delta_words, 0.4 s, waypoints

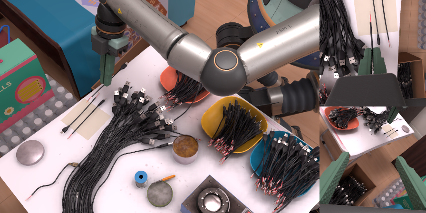R -39 531 893, -10 49 -87, -93 -35 -9, 80. L -143 662 525, -19 95 -24, -78 0 62, 2. Camera 756, -1 83 56, 100 1 0

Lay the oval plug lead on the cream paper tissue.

R right 0 L left 42 down 35 near 66 ccw 4 tipleft 1 close 2
